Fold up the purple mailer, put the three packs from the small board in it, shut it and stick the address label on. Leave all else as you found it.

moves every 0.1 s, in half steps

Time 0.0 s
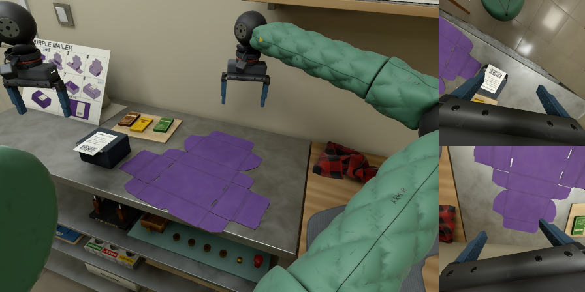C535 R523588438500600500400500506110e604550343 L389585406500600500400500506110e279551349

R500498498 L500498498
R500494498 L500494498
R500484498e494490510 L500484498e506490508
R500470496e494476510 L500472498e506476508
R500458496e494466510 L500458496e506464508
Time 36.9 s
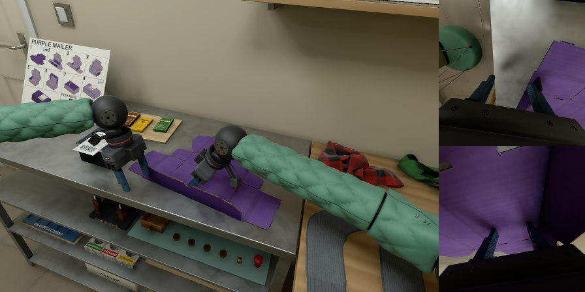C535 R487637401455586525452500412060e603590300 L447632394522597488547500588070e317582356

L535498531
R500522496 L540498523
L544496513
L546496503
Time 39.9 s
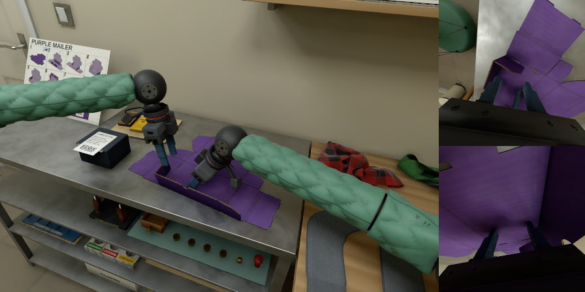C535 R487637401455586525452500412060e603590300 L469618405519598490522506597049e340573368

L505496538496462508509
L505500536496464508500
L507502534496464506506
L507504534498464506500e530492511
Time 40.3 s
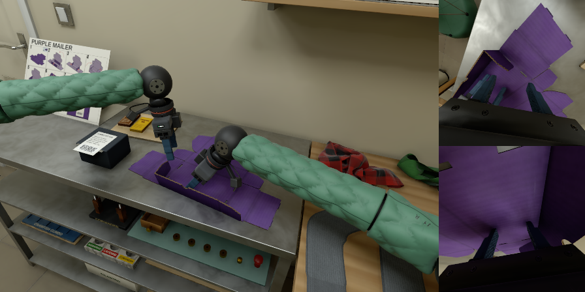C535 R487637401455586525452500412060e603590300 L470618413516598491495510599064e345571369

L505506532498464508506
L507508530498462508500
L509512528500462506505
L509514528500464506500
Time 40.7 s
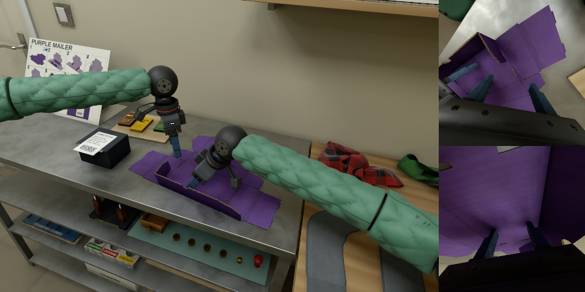C535 R487637401455586525452500412060e603590300 L471621420513599494468510594075e349569371

L509514528500464506506
L511514528500462506500
L511514528500462506506e534498511
L509514528500462506500e536496511
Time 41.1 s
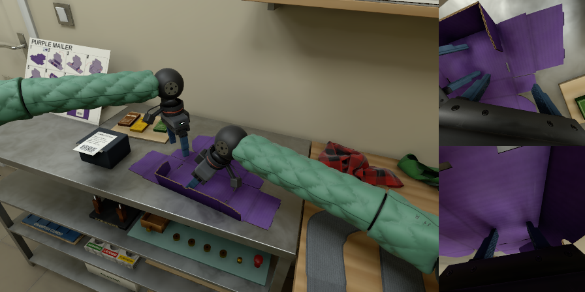C535 R487637401455586525452500412060e603590300 L473624427510599496444509582087e354569372

L509514528500464506505e536500511
L509516526498464506500e540506513
L509516526498462506505
L511514526500464506500
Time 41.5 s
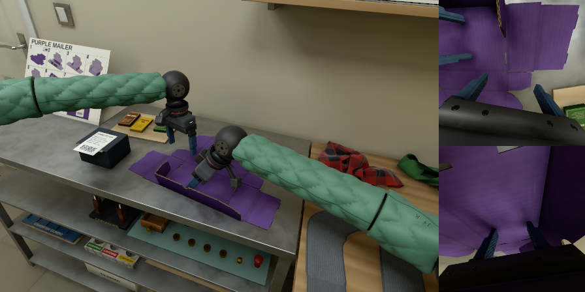C535 R487637401455586525452500412060e603590300 L475628433507600497424507564097e360568374

L510512524500468506503
L506508518500476504500
L506506512500482502500
L504502506500490502500
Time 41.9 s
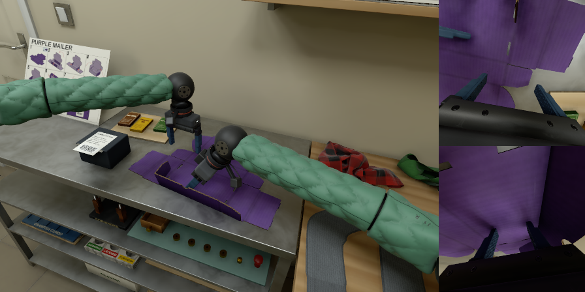C535 R487637401455586525452500412060e603590300 L477631437504600498413505548100e364569375

hold
L500496498
hold
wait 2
L502510498502500500500
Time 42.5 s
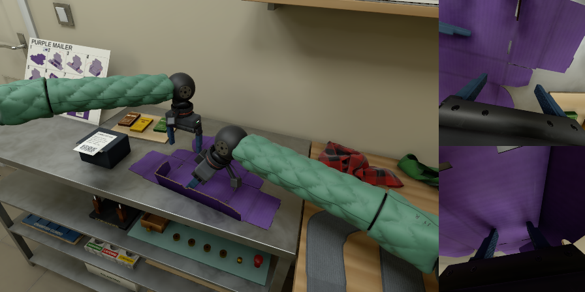C535 R487637401455586525452500412060e603590300 L477631437504600498412504547100e365569375

L502524496e514514506
L502530496e514516506
L504522496
L502516496
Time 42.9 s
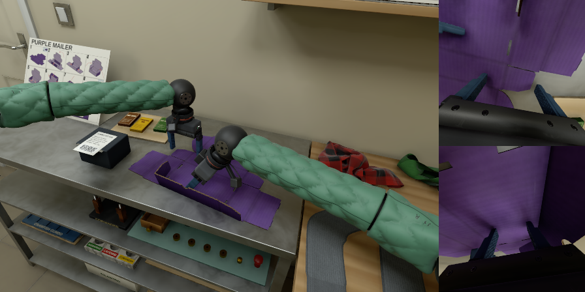C535 R487637401455586525452500412060e603590300 L477636437504600498412504547100e365570376

L502512496
L504506496
L506502496
L508498496
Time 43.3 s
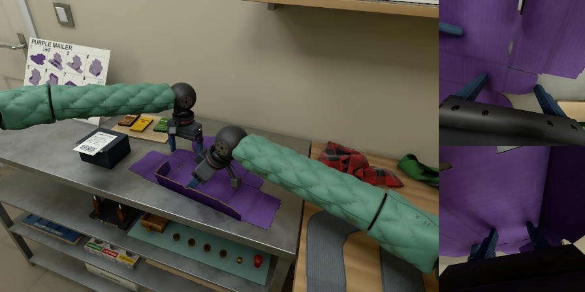C535 R487637401455586525452500412060e603590300 L478638437504600498412504547100e365571376

L508498496
L506498494
L506498494
hold
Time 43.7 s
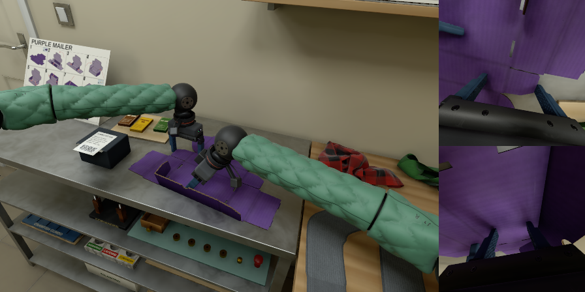C535 R487637401455586525452500412060e603590300 L478638436503600499412504547101e366571376

hold
hold
L506490494
L506484494
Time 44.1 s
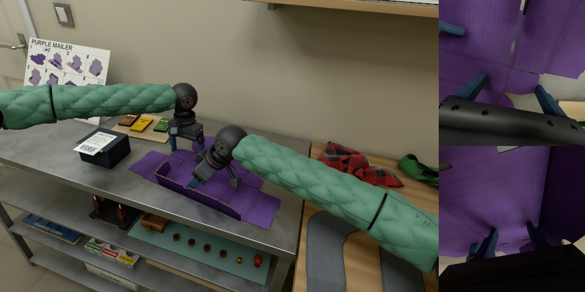C535 R487637401455586525452500412060e603590300 L478638436503600499412503547101e366571376

L508478494
L508480494
L510478492
L510480492
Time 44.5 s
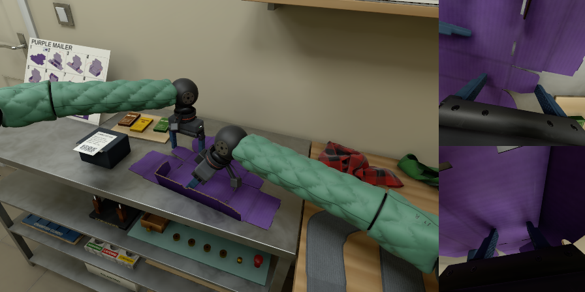C535 R487637401455586525452500412060e603590300 L479634436503600499412503547101e366570376

L512480492
L512482492e516496502
L512482490
L512482490
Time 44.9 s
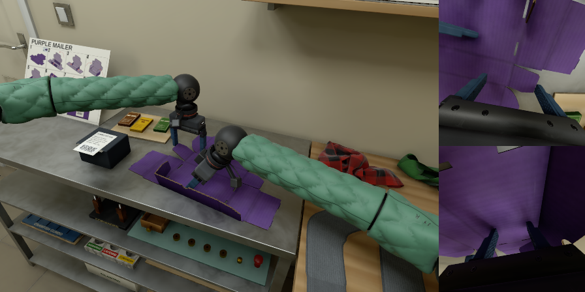C535 R487637401455586525452500412060e603590300 L480630435503600499412503547101e367567376

L510490492
L508496494
hold
hold
R500528496 L498500500498500496500
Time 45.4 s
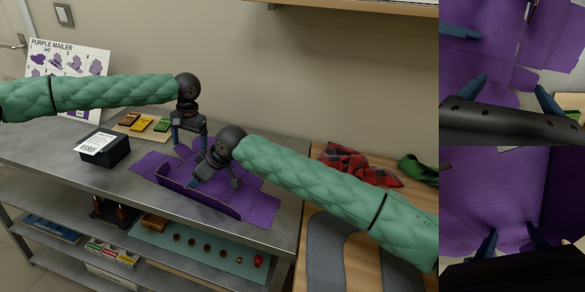C535 R487637401455586525452500412060e603590300 L481629435503600499412503547101e368567376

L490502504498500494500
R500530496 L486512506494500490500
L488520504492500484500
L492522504490500482500
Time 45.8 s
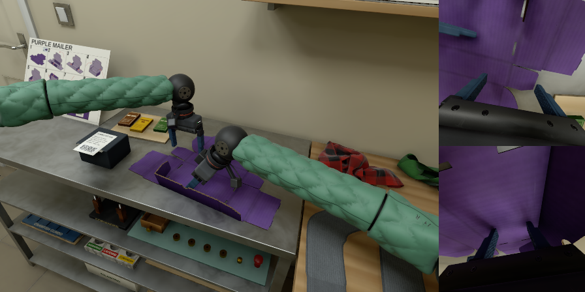C535 R487637401455586525452500412060e603590300 L478632436510599495412511547100e363571375

L496514500490500484500
L504502496492500484500
L508494494492500484500
L512482494492500484500e500518502
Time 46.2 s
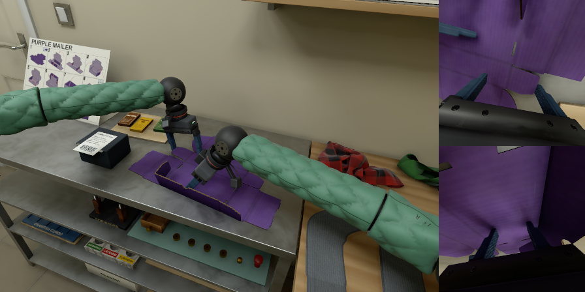C535 R487637401455586525452500412060e603590299 L478634436522597489415524546101e359576375

L514476492492500486500e508510504
L516476490
L520480488
L522484486502502504500
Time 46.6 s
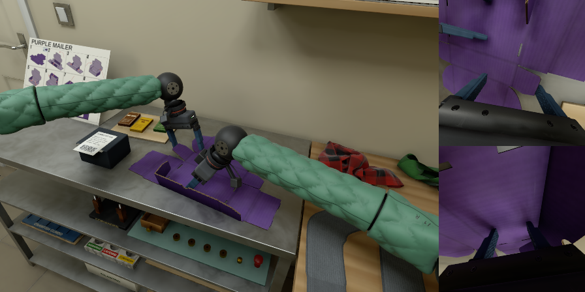C535 R487637401455586525452500412060e603590299 L480630435527595486416530545101e359576375

L524488486506502512473
L518490490510500518500
L508492496514500522460
L496496502514500524460
